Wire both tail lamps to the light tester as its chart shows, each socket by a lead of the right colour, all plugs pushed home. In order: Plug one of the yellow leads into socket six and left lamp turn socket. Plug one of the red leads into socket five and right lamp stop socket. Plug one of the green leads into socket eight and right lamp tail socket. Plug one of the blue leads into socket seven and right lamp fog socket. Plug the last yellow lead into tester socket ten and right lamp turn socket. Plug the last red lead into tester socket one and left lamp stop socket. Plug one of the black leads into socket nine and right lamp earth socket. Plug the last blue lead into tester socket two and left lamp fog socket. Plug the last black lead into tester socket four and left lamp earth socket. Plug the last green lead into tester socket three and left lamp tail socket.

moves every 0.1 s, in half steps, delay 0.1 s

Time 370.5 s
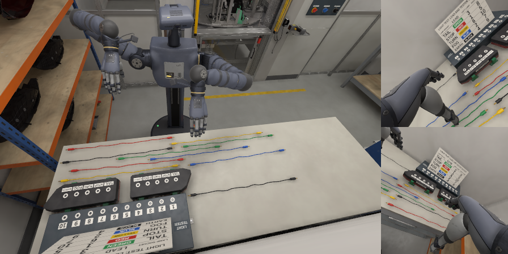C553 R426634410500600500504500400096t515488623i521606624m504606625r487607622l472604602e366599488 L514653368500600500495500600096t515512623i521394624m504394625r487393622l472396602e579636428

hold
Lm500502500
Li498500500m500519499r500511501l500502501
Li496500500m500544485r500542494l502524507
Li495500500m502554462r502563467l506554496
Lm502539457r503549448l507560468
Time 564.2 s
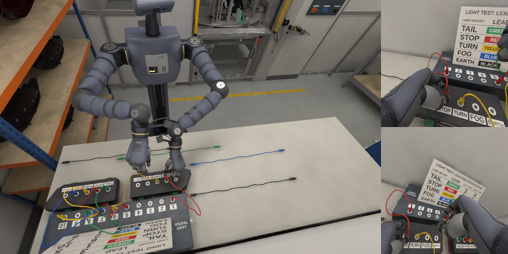C553 R469661317509599487485489402006t515532624i516562626m506544574r490540566l479539559e395635380 L486698322453580461436500577001t514464624i516441626m506455563r490457556l478459551e548643416

L500512500e495498497
L500508500e495500497
L500504500e498500499
Le500502500
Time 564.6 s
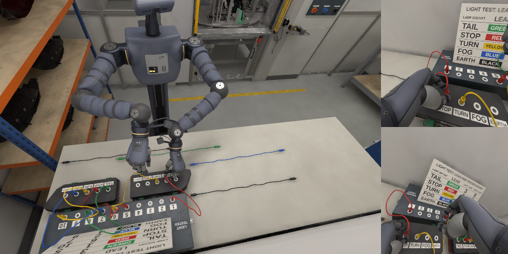C553 R469661317509599487485489402006t515532624i516562626m506544574r490540566l479539559e395635380 L486700322453579461436500577001t514464624i516441626m506455563r490457556l478459551e547643416

hold
hold
L500504500t502489497i502511497m500500501r500500501
L500508500t502484495i502516494
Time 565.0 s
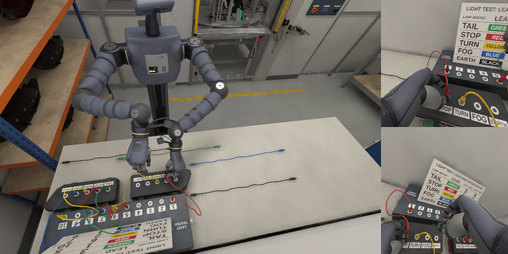C553 R469661317509599487485489402006t515532624i516562626m506544574r490540566l479539559e395635380 L486700322453579461436500577001t514464624i516441626m506455563r490457556l478459551e548643416

L500514502t503481493i503520492
L500520502t502478491i504524490m500500499r500500499
L500524500t503474489i505526488
L498524500t503471487i506529486
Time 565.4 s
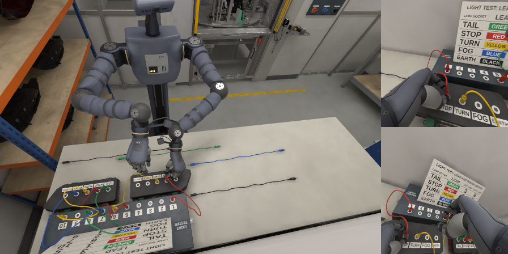C553 R469661317509599487485488402006t515532624i516562626m506544574r490540566l479539559e395635380 L487702322453579461436500577000t515463624i516442626m506456564r490457557l478459551e547645416

L500530502t503468484i507532483
L500534500t503465482i507535481
L500536500m500499500
L502532500t504466482i507535480
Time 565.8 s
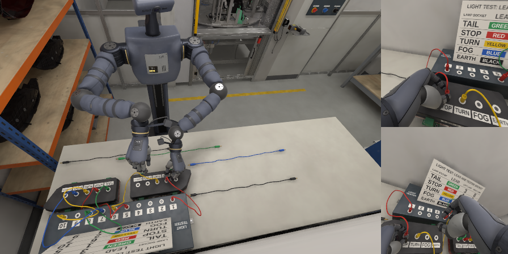C553 R469661318509599487485488402006t515532624i516562626m506544574r490540566l479539559e395635380 L486704323453579460436500577000t516463624i516442626m507455563r490457556l478459551e547646417

L502530500
hold
hold
L502524500
L500518500t502473488i505528487
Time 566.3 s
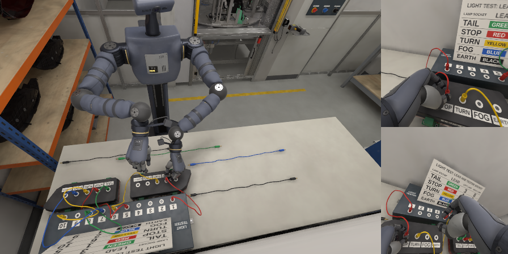C553 R469661318509599487485488402006t515532624i516562626m506544574r490540566l479539559e395635380 L486704323453579460436501577000t517463624i517442626m507455563r490457556l478459551e547647417

L500510500502500500500t500491497i501510497
L500502500t500501500i500499500
L500498500500500500500t501502500i501498500e502492500
L500492500t501503500i500497500e502490500
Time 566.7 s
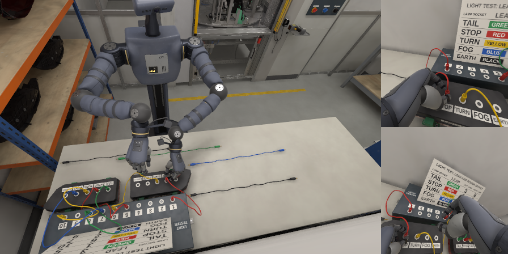C553 R469661317509599487485489402006t515532624i516562626m506544574r490540566l479539559e395635380 L486703323453579460436501577002t516465624i516441626m507455563r490457556l478459551e547647417

L500488502e504490501
L503482505
L510472510t499501500m500500502r500501502l500501501
R498500499 L515462513501500498500m500499504r500502504l501502503
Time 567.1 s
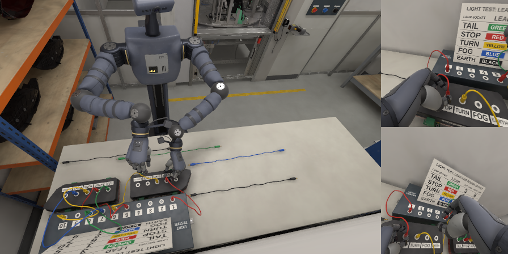C553 R469661317509599487485489402006t515532624i516562626m506544574r490540566l479539559e395635380 L487700323453579460436501577006t517467624i516438626m507455563r490457556l478459551e548644417

R491500498499498504500 L519460518506502490500t498501500i499500499m500501505r500501503l501502505
R483500496499498506500 L519464522511502485500m500502507r500503504
R474500494500496508500 L521470522513502478500r500501505e508452500
R470500493499494513500 L522478524518504473500m500501504l500500502e499448496
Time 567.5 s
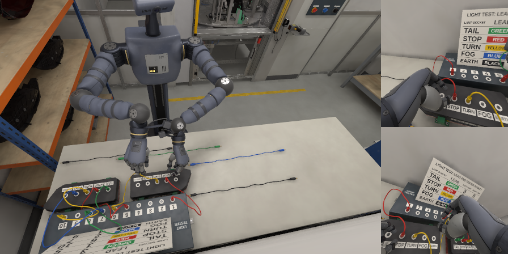C553 R466661316506599487487488402006t515532624i516562626m506544574r490540566l479539559e394635380 L492693328460585465437502577006t515468624i516438625m507456570r490460561l479461556e553638418

R465506492499494515500 L522480526519504469500r500499503
R460514489498494517500 L520480526519504469500m500500502l500500502
R452526487497490523500 L520478524520502471500r500500502
R443538486498488527500 L519476522521502468500r500500501l501500502
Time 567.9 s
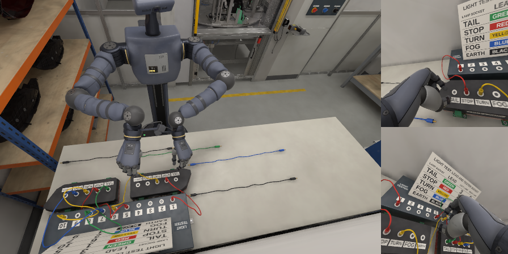C553 R457663314494599486494485401006t515532624i516562626m506544574r490540566l479539559e390634380 L497688334479595478440505580006t515468624i515438625m507457573r490460565l478461558e552628417

R437546484499488529500e467506508 L519476522521504468500
R436550482497486531500e467504508 L518476523520504471500e478462493
R439548483497486530500 L519476520518502471500
R445546486498488527500 L517478519516504474500
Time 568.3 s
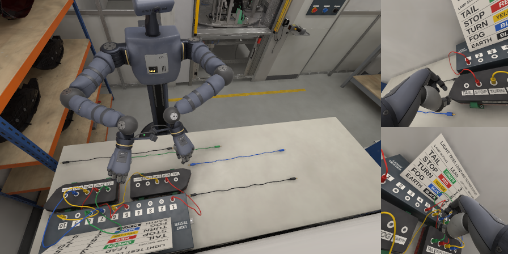C553 R443673310473595483508484402006t515532624i516562626m506544574r490540566l479539559e384635382 L502683339502600493443507582006t515468624i515438625m507457574r490460566l479461560e548620416

R458534489499492521500 L511486514514502480500
R474522494499494513500 L508490508509500488500
R489510498 L505496505504500493500
R498504500499500502500 L502498501
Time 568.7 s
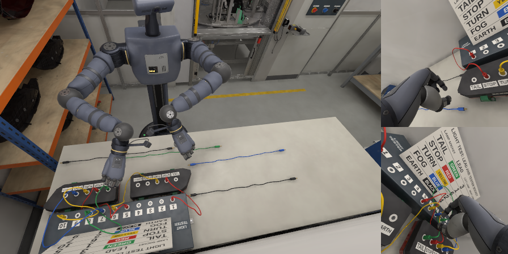C553 R434680308462590480516485402006t515532624i516562626m506544574r490540566l479539559e379637384 L505680342515599502445507583006t515468624i515438625m507457574r490460566l479461560e544616415

hold
hold
R500498500 B499500499
B492500490
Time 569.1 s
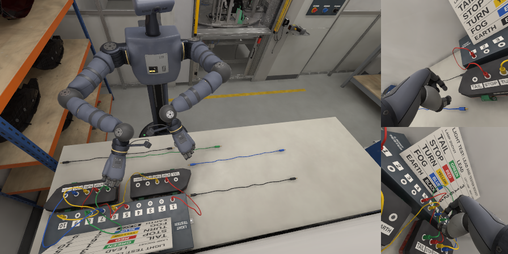C553 R434680308461590480516484402006t515532624i516562626m506544574r490540566l479539559e379638384 L506680342516599502445507583006t515468624i515438625m507457574r490460566l479461560e544616415

B478501473
R493496506 L495496505 B464501455
L487492513498502499500 B455502444
R488488519 B452503440
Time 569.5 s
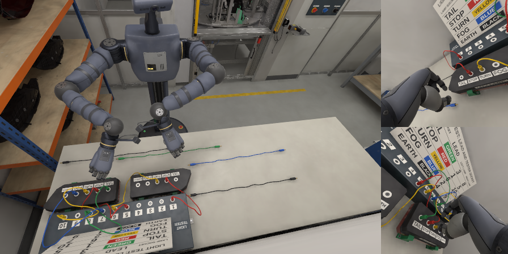C553 R415681320459590484506485401006t515532624i516562626m506544574r490540566l479539559e369638398 L489681347515599501453506588006t515468624i515438625m507457574r490460566l479461560e536616417

B455502444
B463501457
R514508489 B477501472
R513516478 L512516479
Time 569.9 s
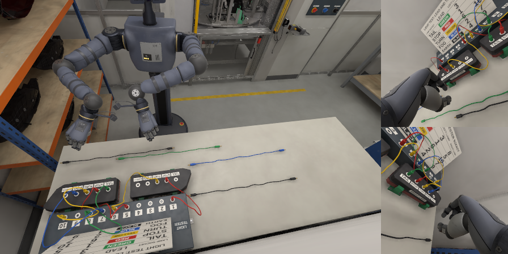C553 R383678351458590489491483402006t515532624i516562626m506544574r490540566l479539559e351637433 L461678366516599496469509595006t515468624i515438625m507457574r490460566l479461560e518616423

L507510484
hold
R499494506
hold
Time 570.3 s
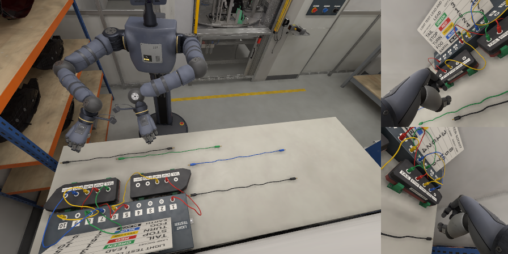C553 R384681349457590490490485402006t515532624i516562626m506544574r490540566l479539559e350638437 L461681363516599498469507595006t515468624i515438625m507457574r490460566l479461560e517616424

hold
hold
R493508496501498504500 L506508499503500495500
R482512500502496508500 L510512506503502487500
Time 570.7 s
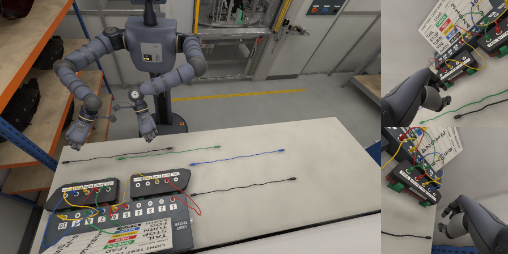C553 R383680349457590490490484402006t515532624i516562626m506544574r490540566l479539559e350638437 L461680364516599498469507595006t515468624i515438625m507457574r490460566l479461560e517616424

R466520502503494514500 L515520513507502478500
R451528501503492520500 L521528518510502471500
R445536500503490524500 L524534517510504465500
R444538499506488525500 L526538516512504462500
